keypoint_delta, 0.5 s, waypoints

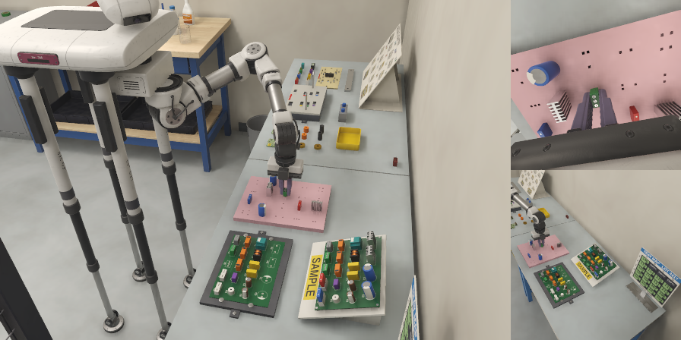R 65 930 1179, 0 100 0, 97 0 -24, 12. Base. Camera 952, -2 58 81, 100 4 0

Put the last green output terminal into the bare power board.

R473441457512500509491500490
